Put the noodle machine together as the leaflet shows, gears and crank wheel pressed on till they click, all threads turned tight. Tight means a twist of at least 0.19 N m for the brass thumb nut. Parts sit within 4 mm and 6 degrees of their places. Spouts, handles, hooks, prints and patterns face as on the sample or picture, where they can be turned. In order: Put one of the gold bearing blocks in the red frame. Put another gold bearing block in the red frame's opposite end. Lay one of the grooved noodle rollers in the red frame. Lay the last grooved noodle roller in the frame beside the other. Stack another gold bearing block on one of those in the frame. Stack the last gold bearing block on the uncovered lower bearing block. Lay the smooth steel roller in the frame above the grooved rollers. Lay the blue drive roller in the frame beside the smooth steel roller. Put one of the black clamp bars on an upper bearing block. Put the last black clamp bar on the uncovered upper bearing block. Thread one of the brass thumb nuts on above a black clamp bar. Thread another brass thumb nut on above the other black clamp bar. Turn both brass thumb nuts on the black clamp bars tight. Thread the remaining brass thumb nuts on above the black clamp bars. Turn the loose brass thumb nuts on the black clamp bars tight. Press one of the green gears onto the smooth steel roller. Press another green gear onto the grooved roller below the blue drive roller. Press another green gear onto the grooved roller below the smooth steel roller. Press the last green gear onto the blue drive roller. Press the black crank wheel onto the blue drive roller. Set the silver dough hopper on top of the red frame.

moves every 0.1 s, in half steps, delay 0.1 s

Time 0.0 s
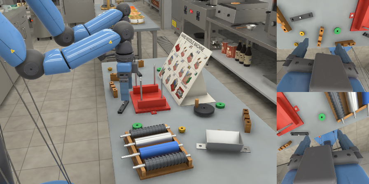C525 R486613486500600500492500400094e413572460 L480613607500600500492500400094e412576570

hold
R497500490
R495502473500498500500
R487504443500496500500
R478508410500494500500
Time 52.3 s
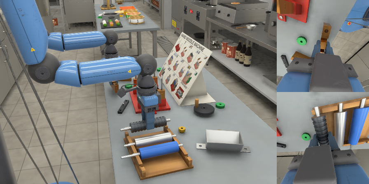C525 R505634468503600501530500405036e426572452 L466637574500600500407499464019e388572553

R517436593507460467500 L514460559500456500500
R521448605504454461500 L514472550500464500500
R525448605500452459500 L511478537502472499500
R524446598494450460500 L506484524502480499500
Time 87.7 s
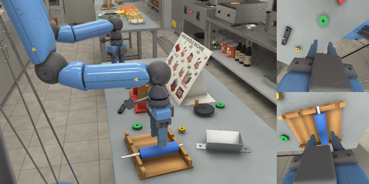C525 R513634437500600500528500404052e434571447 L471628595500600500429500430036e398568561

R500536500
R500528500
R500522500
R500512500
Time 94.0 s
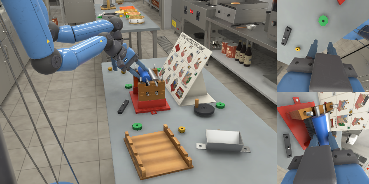C525 R504617543569571511570430511036e423571467 L471628595500600500429500430036e398568561

R498500501
R498506501
R499512498
R499514498
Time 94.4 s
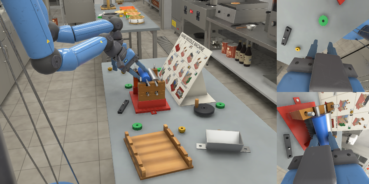C525 R504618543570571511570430511036e423571467 L471628595500600500429500430036e398568561

R499512498
R498508501
R498504501
hold
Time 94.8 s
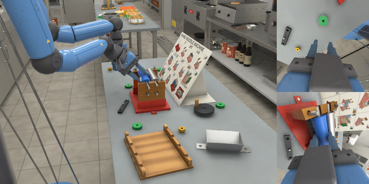C525 R504621543570571511570430511036e423571468 L471628595500600500429500430036e398568561

hold
R499500498500500500510
R499500498500500500509
hold
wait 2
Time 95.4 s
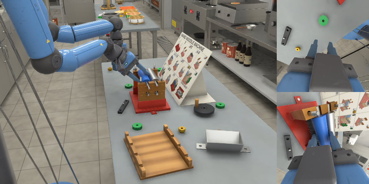C525 R504621543570571511570429511045e423571468 L471628595500600500429500430036e398568561

hold
hold
hold
R488488500
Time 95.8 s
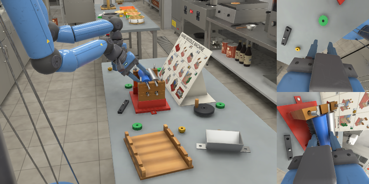C525 R504621543570571511570429511045e423571468 L471628595500600500429500430036e398568561

R475478496501500502490
R454474487504504511500
R439478476506510524500
R440508469509516541500
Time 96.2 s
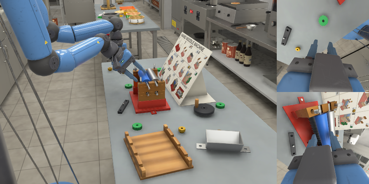C525 R499617541567573511573432509045e421571465 L471628595500600500429500430036e398568561

R448540467510520556500
R458556469506524561500
R464558472502526558500
R470546478498524551500
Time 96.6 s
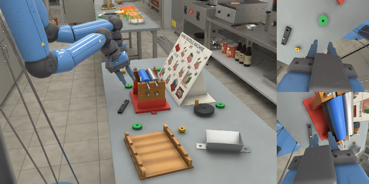C525 R487623534538592509593463494035e421572463 L470628595500600500429500430036e398568561

R472534481494522542500
R476530486492518532500
R483530489493514524500
R492524493496508514500
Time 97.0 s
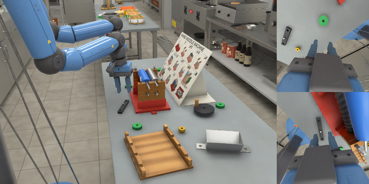C525 R480633530507600502597494478035e427570467 L471628595500600500429500430036e398568561

R496518497498502505500
R499510498
hold
hold
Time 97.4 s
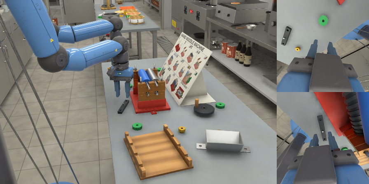C525 R479637530500600500597500475035e429570468 L471628595500600500429500430036e398568561

hold
hold
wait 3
R500510500
R498524501
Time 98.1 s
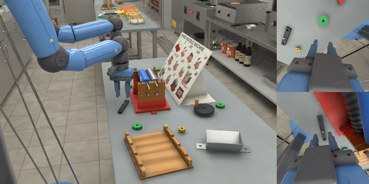C525 R479637529500600500597500475035e428570468 L471628595500600500429500430036e398568561

R497534499
R499538498
R500534500
R500526500
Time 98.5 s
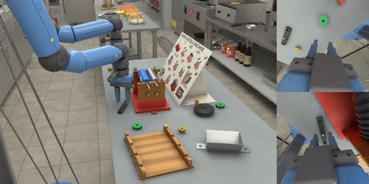C525 R479645529500600500597500475035e429569469 L471628595500600500429500430036e398568561

R499514498
hold
hold
hold
R500500500500500500465
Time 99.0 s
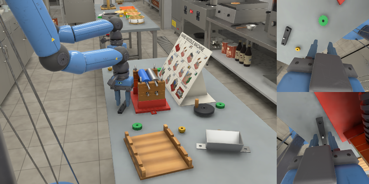C525 R479647529500600500597500475035e429569470 L470628595500600500429500430036e398568561

hold
hold
hold
hold
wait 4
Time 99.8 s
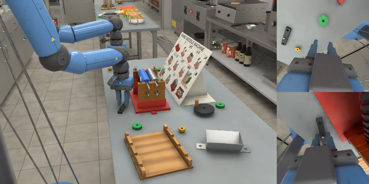C525 R479647529500600500597500475018e430569470 L471628595500600500429500430036e398568561

hold
hold
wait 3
R500484500
R500464500
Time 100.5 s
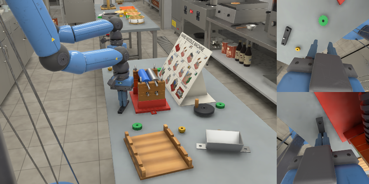C525 R479647529500600500597500475006e430569470 L471628595500600500429500430036e398568561

R502436499502504499500
R504410495501512497500
R513392491502524495500
R521386484504536491500
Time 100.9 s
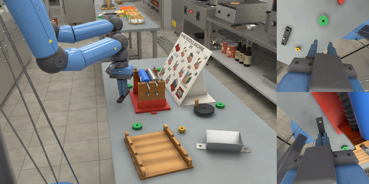C525 R480631529502600501595498469006e428570467 L471628595500600500429500430036e398568561

R534388479506546490500
R548396476508554489500
R567418472506560494500
R582446471505562502500
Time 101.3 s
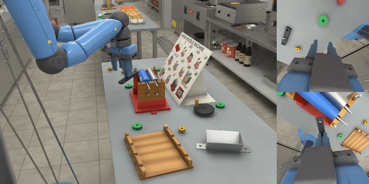C525 R489608524510599504577494437006e428570466 L470628595500600500429500430036e398568561

R581474476504562507500
R570492482500558509500
R554500486499550510500
R542502489500542509500
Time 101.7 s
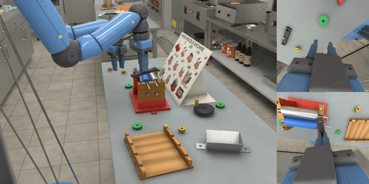C525 R505603519506600502542499409006e439566470 L471628595500600500429500430036e398568561

R530504493499534507500
R522504495498526505500
R513506495499518503500
R508506498499510503500
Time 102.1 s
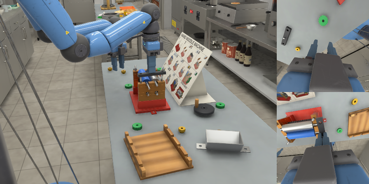C525 R512604517500600500518500402006e447563473 L470628595500600500429500430036e398568561

R504504498498504501500
hold
R498498501
hold
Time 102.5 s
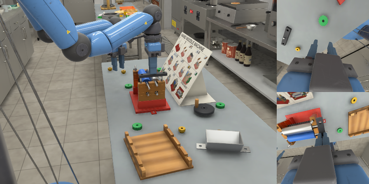C525 R512605517500600499515499401006e448563473 L471628595500600500429500430036e398568561

hold
hold
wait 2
R497500511
R495500523502500499500
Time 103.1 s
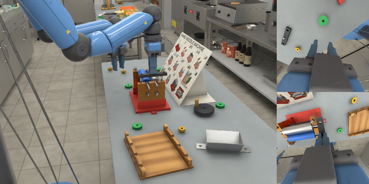C525 R512605517500600499515499401006e448563473 L471628595500600500429500430036e398568561

R495502532
R494506535
R495510523501500502500
R498514508
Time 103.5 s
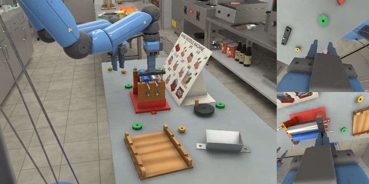C525 R511606524500600500516500401006e448561476 L471628595500600500429500430036e398568561

R500516500
R499518498
R499518498
R500516500
